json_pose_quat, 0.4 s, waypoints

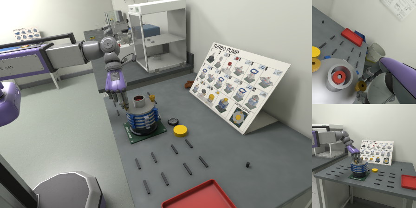R 542 -375 155, 1 0 -100, -40 -91 0, 16, tips 13 32 122, 23 64 123, 6 61 122, -8 30 71, -16 30 61. Base. Camera 359 -954 516, 41 73 -54, 83 -55 -11
{"arm": {"position": [0.542, -0.375, 0.155], "rotation": [0.002, -0.979, 0.206, -0.003], "gripper": 0.016, "thumb": [0.013, 0.032, 0.122], "index": [0.023, 0.064, 0.123], "middle": [0.006, 0.061, 0.122], "ring": [-0.008, 0.030, 0.071], "little": [-0.016, 0.030, 0.061]}, "base": [0.000, 0.000, 0.000]}

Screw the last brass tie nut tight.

{"arm": {"position": [0.543, -0.376, 0.155], "rotation": [-0.001, -0.849, 0.528, 0.003], "thumb": [0.012, 0.032, 0.122], "index": [0.024, 0.063, 0.123], "middle": [0.006, 0.061, 0.121], "ring": [-0.008, 0.030, 0.072]}}
